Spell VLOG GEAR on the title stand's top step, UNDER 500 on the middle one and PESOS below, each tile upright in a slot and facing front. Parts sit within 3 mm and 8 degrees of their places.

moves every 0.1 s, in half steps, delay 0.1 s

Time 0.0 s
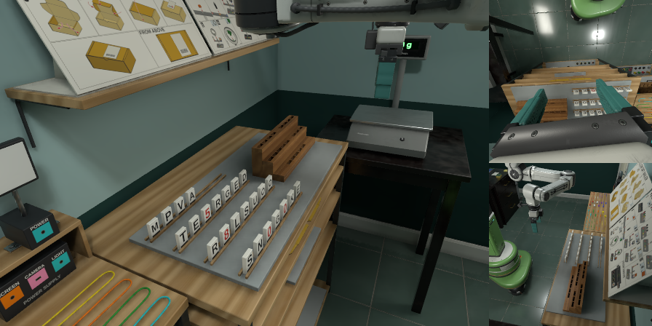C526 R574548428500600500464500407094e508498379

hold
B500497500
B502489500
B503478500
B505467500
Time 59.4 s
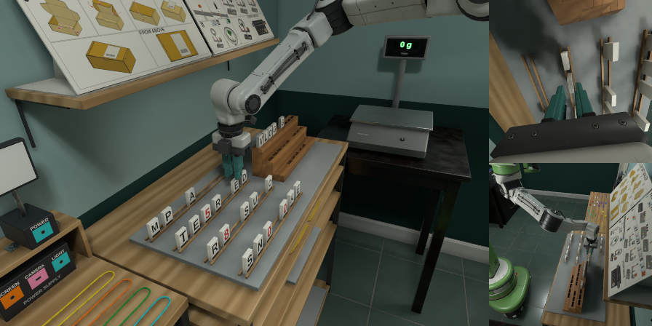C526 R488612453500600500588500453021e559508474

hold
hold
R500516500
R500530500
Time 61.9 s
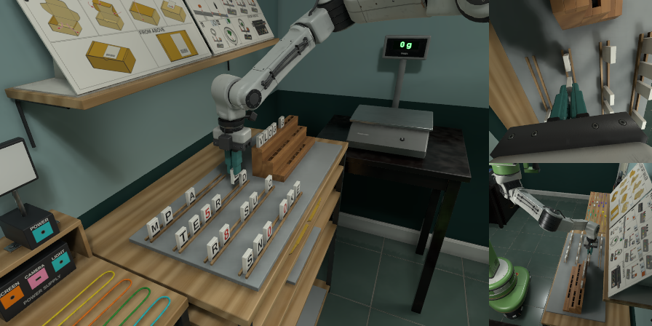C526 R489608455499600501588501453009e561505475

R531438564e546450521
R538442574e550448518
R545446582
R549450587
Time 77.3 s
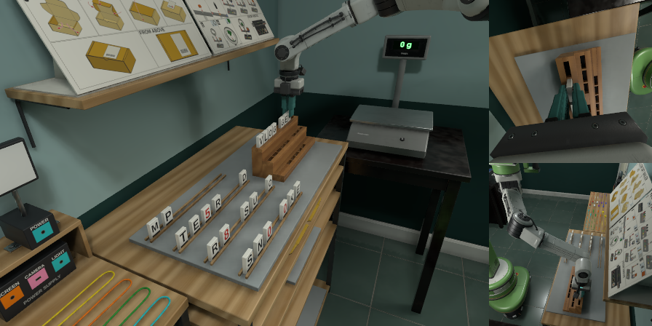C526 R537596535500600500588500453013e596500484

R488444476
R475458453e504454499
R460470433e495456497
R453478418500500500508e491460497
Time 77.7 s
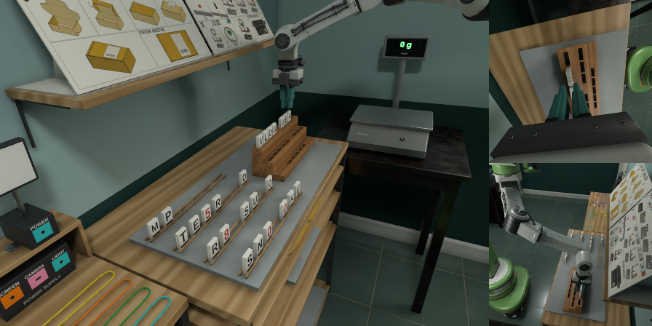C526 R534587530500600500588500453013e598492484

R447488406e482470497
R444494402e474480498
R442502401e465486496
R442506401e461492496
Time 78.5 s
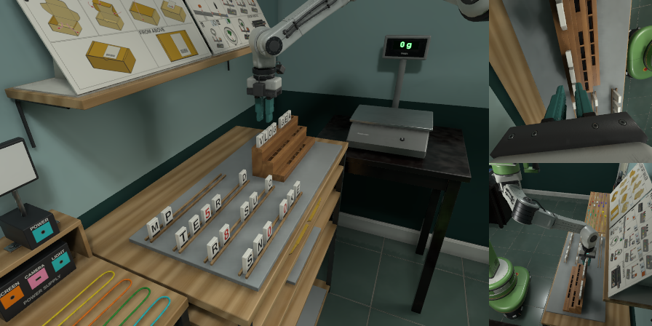C526 R511586491500600501588500453021e586484482

R445528404e438524488
R445532406e434530485
R447536406e433530481
R448540407e432536477
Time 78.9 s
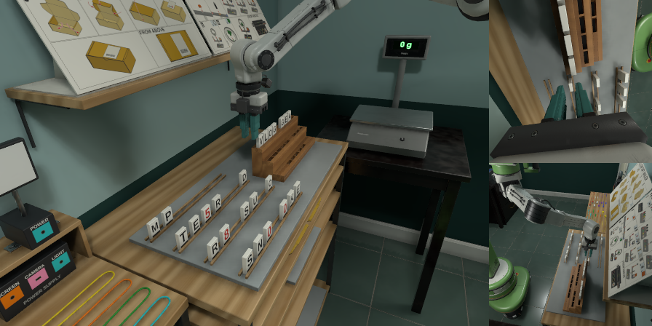C526 R500592470500600500588500453021e573489480

R446544408e431542474
R446544410e427542467
R448546409
R451548413
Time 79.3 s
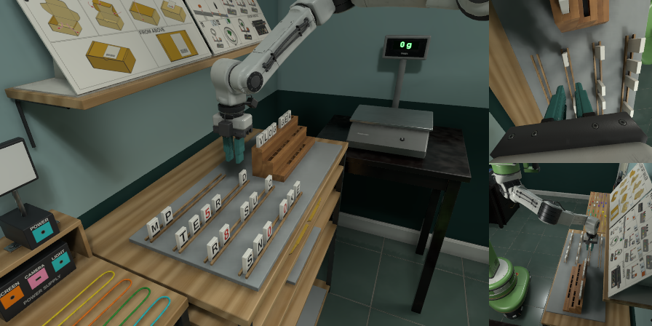C526 R488601451500600500588500453021e557497474

R454540420e439540459
R460534433e448532460
R473524454e463522470
R485514473
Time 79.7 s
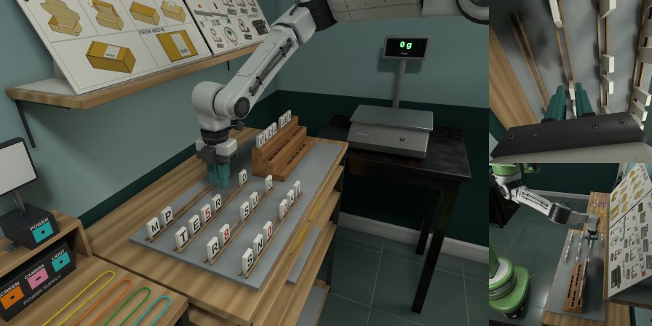C526 R478610434500600500588500453021e544506465

R494506489
hold
hold
hold
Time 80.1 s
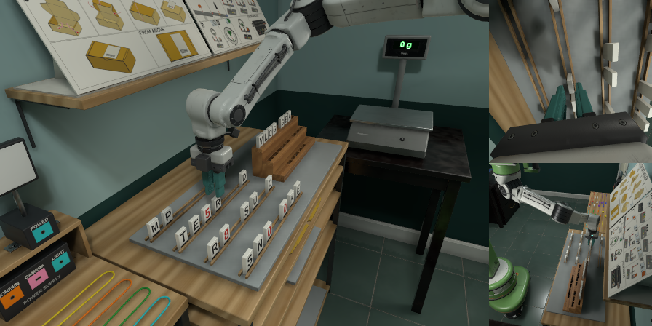C526 R476612431500600500588500453021e542507463

hold
R500516500
R500530500
R502532499
R500522500
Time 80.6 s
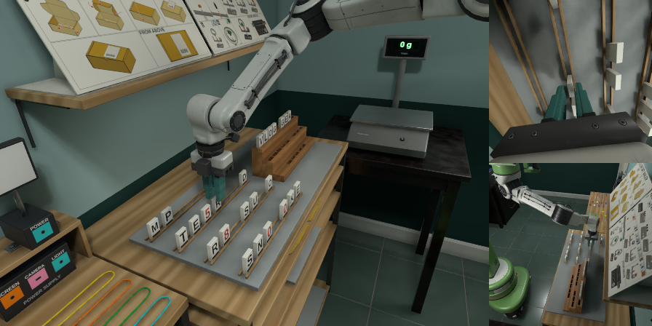C526 R476616431500600500588500453021e542510462

R500512500
hold
hold
R500498500500500500479
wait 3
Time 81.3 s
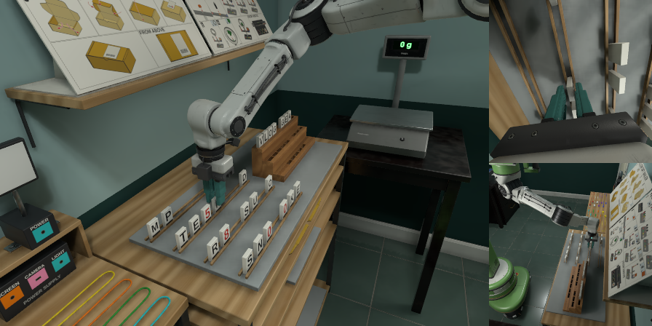C526 R476618431500600500588500453021e541512462

hold
hold
hold
hold
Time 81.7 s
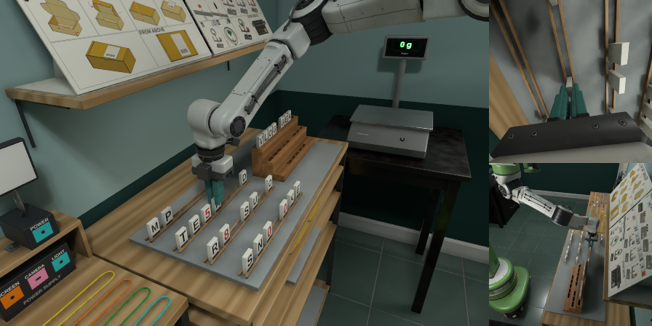C526 R476618431500600500588500453009e541512462

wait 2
R500480500
R503460503
R514444523e520456523
R525440547e534450533
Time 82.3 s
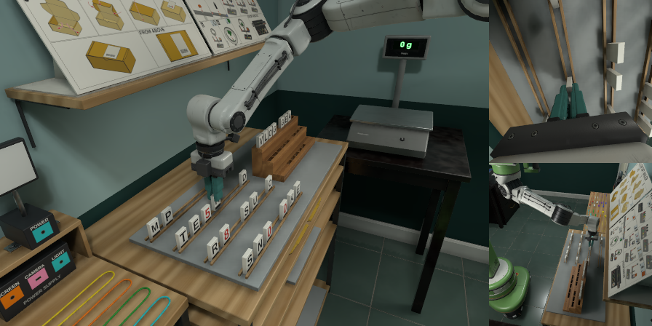C526 R476614431500600500588501453009e542510463

R534438569e553444542
R542438579e559446542
R544440587
R547448590
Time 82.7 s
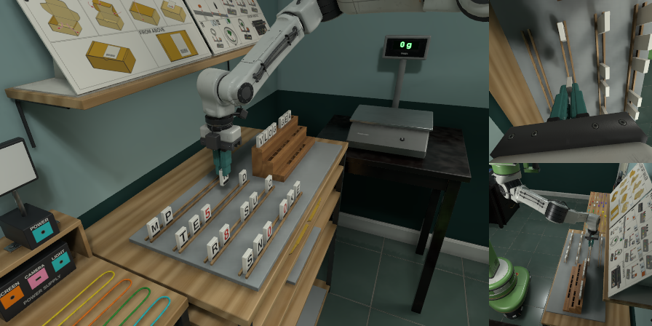C526 R483601444499600500588501453009e552498471

R548450592e568454531
R550452593e562456524
R550456593e565462521
R551460595e562470518
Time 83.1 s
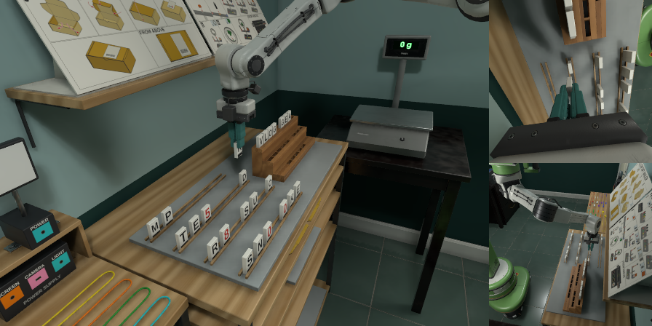C526 R493591463500600500588501453009e566489478

R553464594e564474516
R555466596e559480513
R555470596e560484510
R555472596e555488508
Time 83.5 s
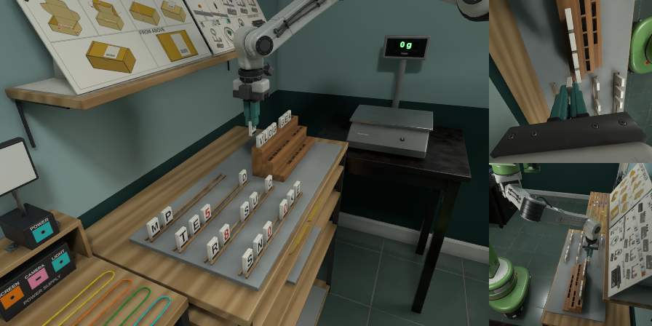C526 R504583483500600500588500453009e580483481

R558476597e550494507
R558480597e544496505
R560484596e539502504
R560488596e533508504
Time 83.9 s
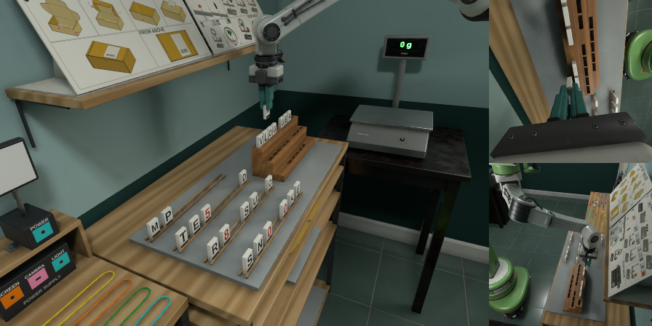C526 R516578504500600500588500453009e591481483

R560492598e526514504
R558498597e520520504
R559508595e511532507
R557518593e504540505
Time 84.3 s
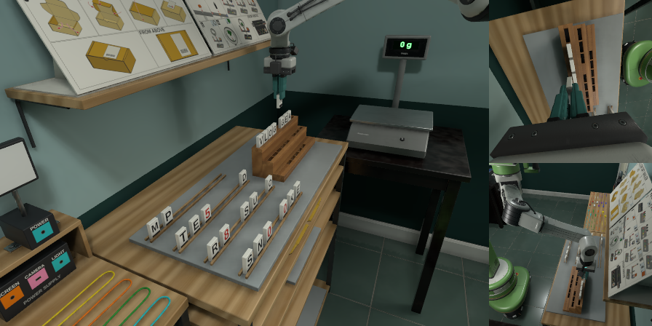C526 R529576524500600500588500453009e597484483

R551528582e497542503
R541538565
R527550538
R513556515
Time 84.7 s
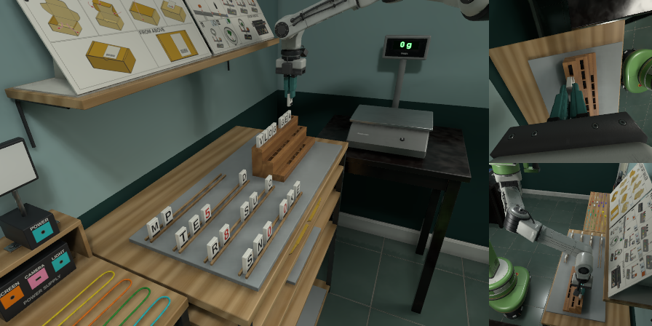C526 R540582541500600500588500453009e597493484

R502546499
R498528492
R498512494
hold
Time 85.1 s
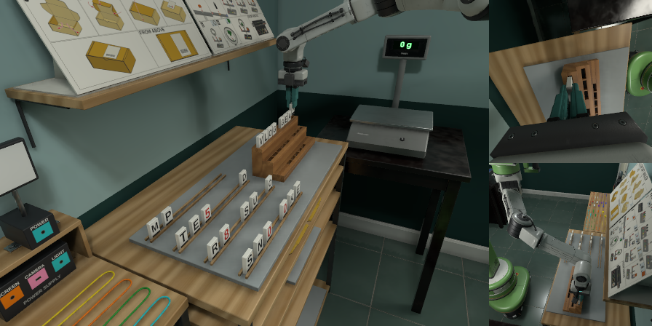C526 R541591543500600500588500453009e596500484

hold
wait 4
R499502498
R499506498
R499510498
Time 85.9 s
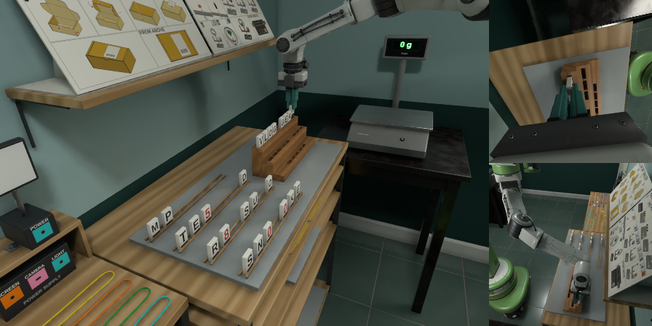C526 R541592542500600500588500453009e596501484

R500510500
R500510500
R500512500
R500512500
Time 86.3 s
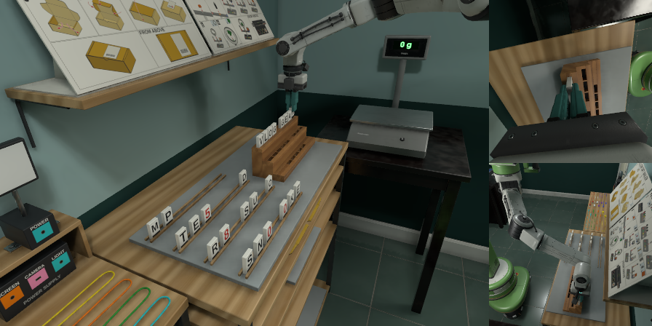C526 R541595542500600500588500453009e595502484

R500510500
Re494496500
hold
hold
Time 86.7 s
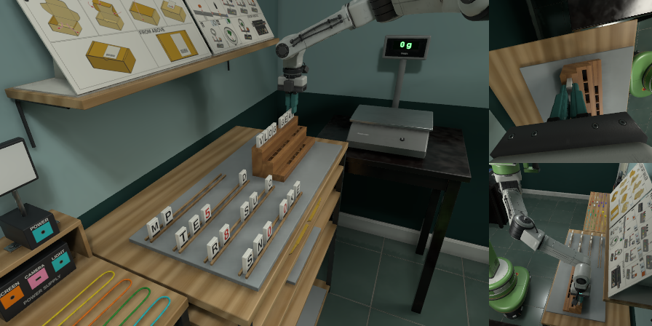C526 R541596542500600500588500453009e595503484

R502502499500500500510
R502502499500500500504
hold
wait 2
R500498500
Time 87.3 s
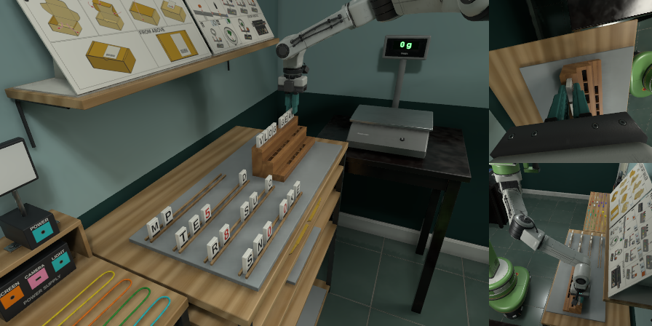C526 R541597542500600500588500453013e595503484

hold
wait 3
R500474500
R499450496
R493446479
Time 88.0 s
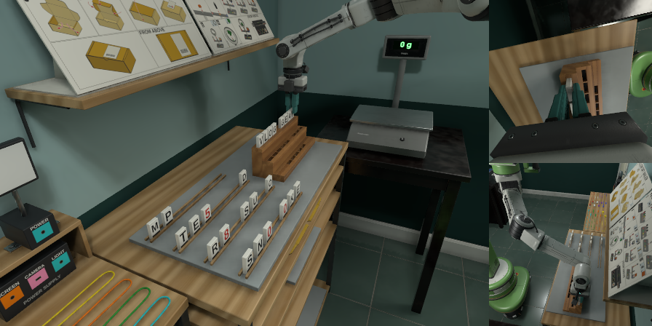C526 R541595542500600500588500453013e595502484

R486460454
R474474431e519456500
R471482415500500500508e515456500
R467492401e508464499
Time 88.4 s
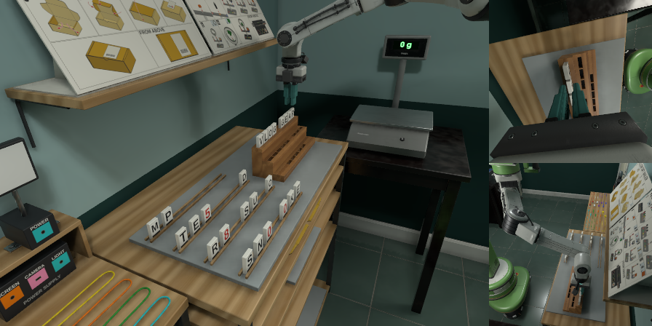C526 R538586534500600501588501453013e600493484

R465500396e501468497
R462508392498500501500e493480498
R461512391e485486498
R462514392e477492499
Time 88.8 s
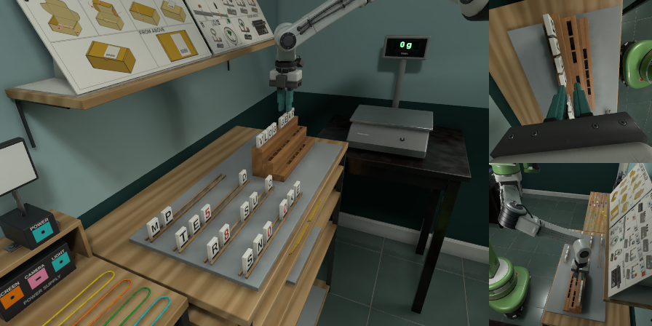C526 R531586512500600501588500453021e601486484

R462520392e468500499
R462526394e466510500
R461528395e462514499
R463532396e453522498
